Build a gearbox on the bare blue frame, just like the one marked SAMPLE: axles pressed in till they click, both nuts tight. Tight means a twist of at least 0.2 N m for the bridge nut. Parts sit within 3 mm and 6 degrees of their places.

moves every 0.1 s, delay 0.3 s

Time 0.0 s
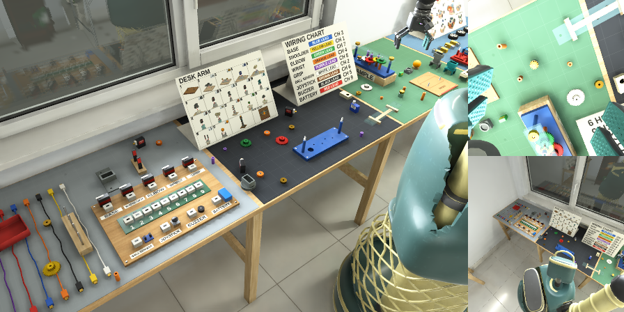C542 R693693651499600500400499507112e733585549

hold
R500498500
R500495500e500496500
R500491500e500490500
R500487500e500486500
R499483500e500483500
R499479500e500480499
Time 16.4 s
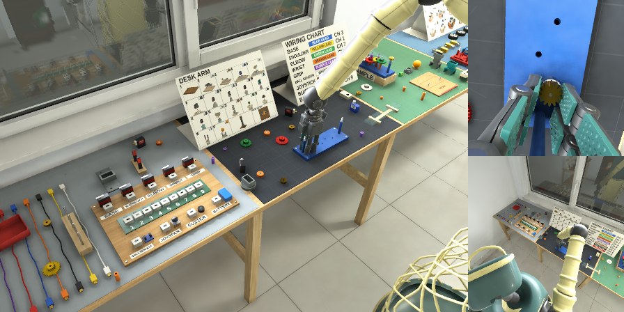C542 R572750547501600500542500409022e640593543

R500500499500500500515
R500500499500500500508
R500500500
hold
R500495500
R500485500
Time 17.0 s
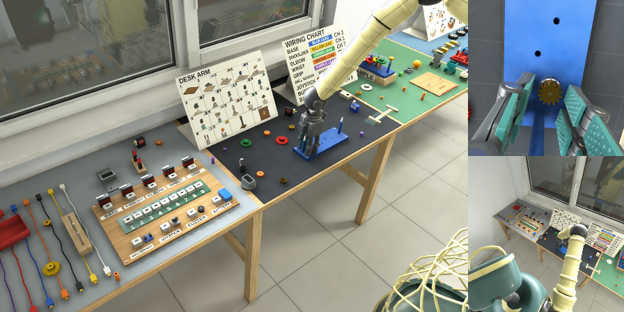C542 R572750547501600500542500409030e640593542

R500471500
R500457500
R500451501500499500497
R499453504500497500500
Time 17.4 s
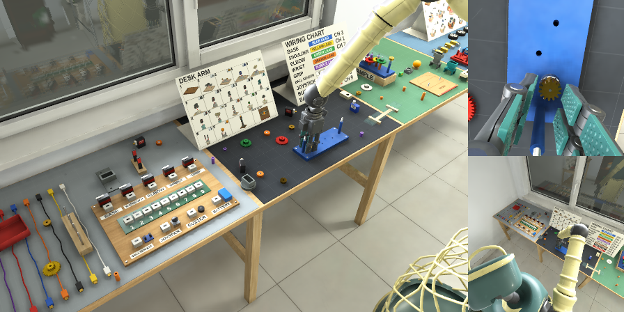C542 R572743547501600501542500409030e642588542

R497462513499494500500
R494473528499491500500
R491483542500490500500
R490493549500489500500
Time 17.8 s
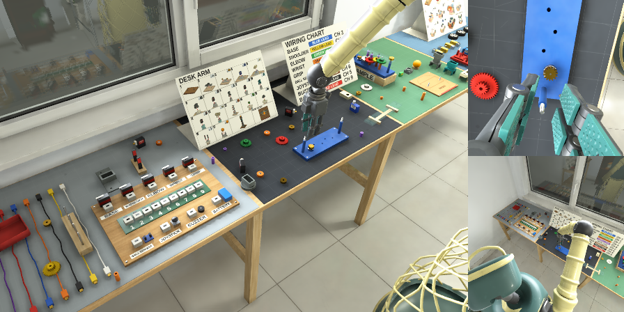C542 R571722551500600500549500413027e650575543

R490498547500490500500e512525527
R492500540500491500500
R494500531500493500500
R495500520500496500500
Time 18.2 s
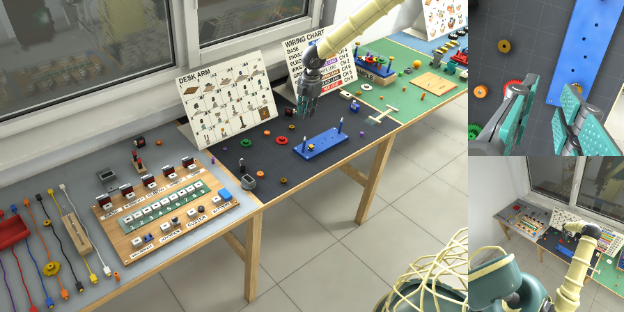C542 R567719571500600500562500421027e657582555

R497500511501497500500
hold
hold
hold
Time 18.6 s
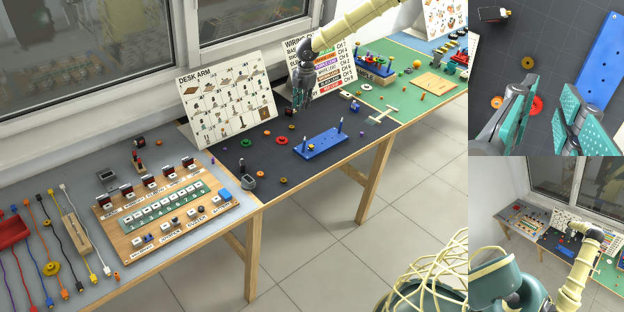C542 R565719579501600500566499425027e658588559

hold
B500500502
B500500511
B500500524
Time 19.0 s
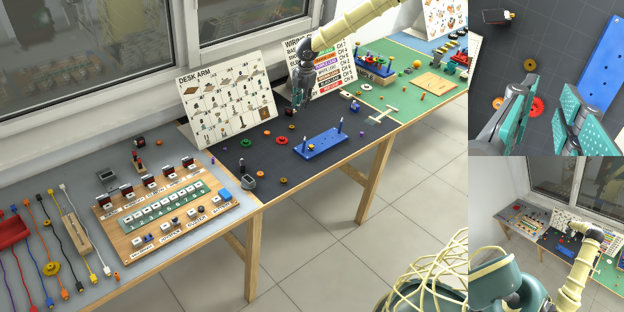C542 R565719579501600500567500425027e658588559

R498500499 B500500536
R497500498500500500500 B500500547
B500500557
B500500565
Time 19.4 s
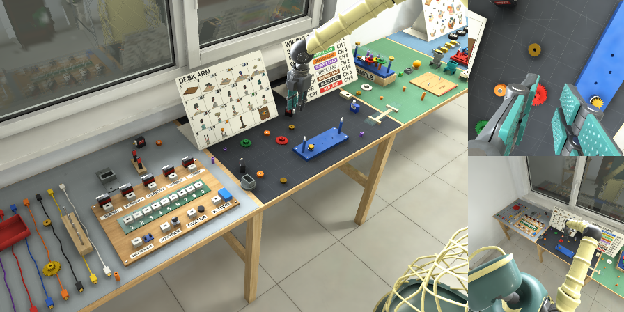C542 R555719569500600500571500430027e649588555

R499500498 B500500570
B500500574
B500500575
B500500573
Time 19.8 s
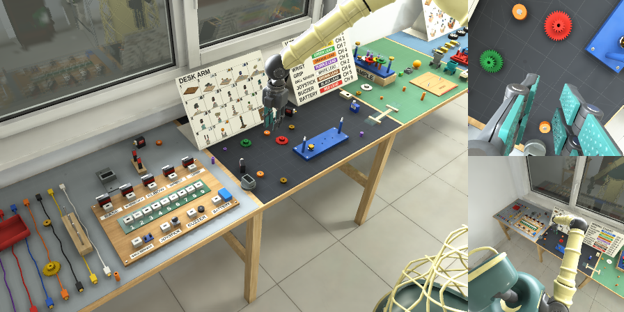C542 R528719536500600500584500445027e623588541

B500500569
B500500562
B500500554
R501499501 B500500545
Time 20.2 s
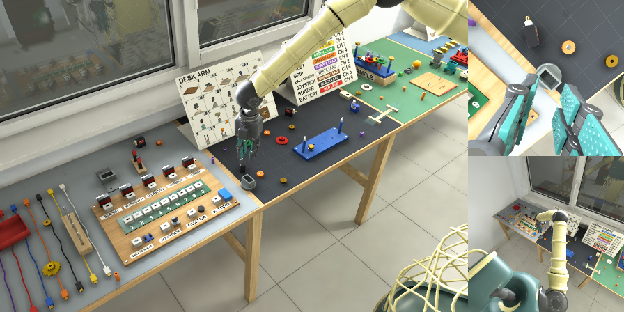C542 R506719492500600500594500465027e598588518

R501499502 B501500533
R501500502 B501500520
hold
R501500502 B505500503
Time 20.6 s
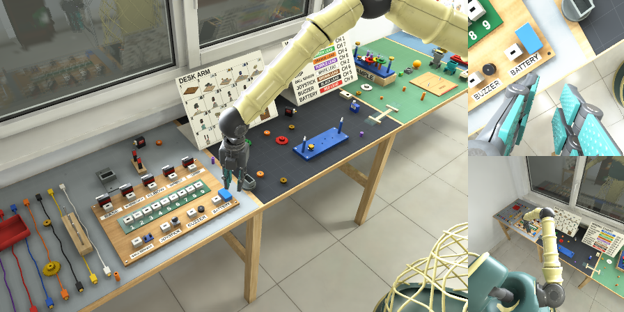C542 R497719462500600501598500479027e585588501

B513500504
B521500507
B528500511
B536500514
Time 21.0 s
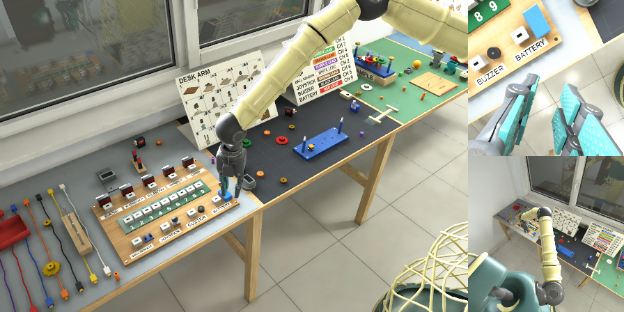C542 R495718460500600500598500480027e580588500

R500499500 B543501516
B548501519
B553501519
B557501520
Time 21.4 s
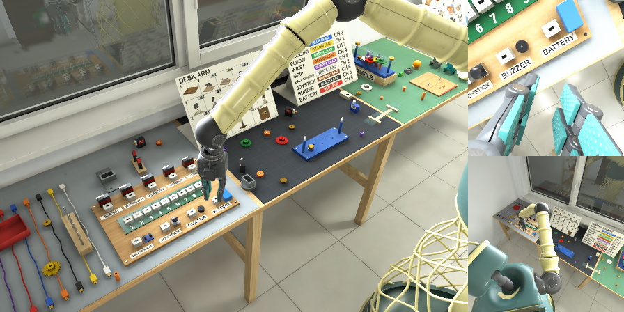C542 R478719454500600500599500484027e562588497

R500500499 B558501521
B559501521
B560501521
B558501521
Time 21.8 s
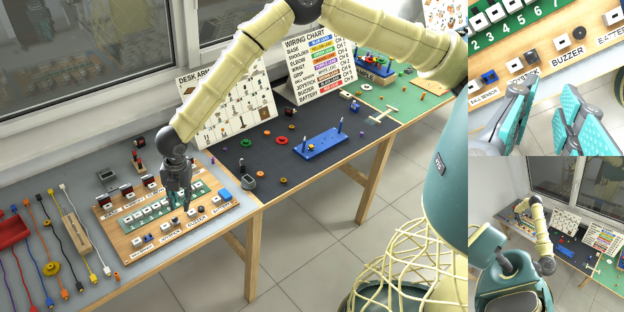C542 R448719442500600500600500491027e533588491

B554501520
B551501518
R501498500 B546501516
B539501514
